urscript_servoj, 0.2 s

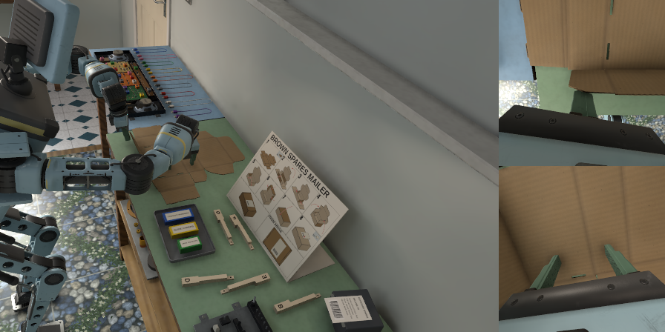R joints 115 17 -82 64 89 -84 -44, 635 -79 16, 0 20 -98, 100 0 0, 83. L joints 122 38 -92 118 77 -86 68, 480 134 32, 19 -1 -98, -23 -97 -4, 0. Torso joints 319. Base. Camera 174 -1268 1017, 44 66 -61, 88 -45 14
servoj([2.0118, 0.2997, -1.4310, 1.1181, 1.5551, -1.4600, -0.7654]) # right
rq_move(64) # right
servoj([2.1304, 0.6629, -1.6067, 2.0610, 1.3499, -1.4969, 1.1783]) # left
rq_move(255) # left
set_torso([0.319])
set_base([0.000, 0.000, 0.0000])

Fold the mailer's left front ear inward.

servoj([1.9917, 0.2901, -1.4383, 1.0984, 1.5589, -1.4542, -0.7808]) # right
rq_move(61) # right
servoj([2.0992, 0.6296, -1.5888, 1.9322, 1.3148, -1.4658, 1.2483]) # left
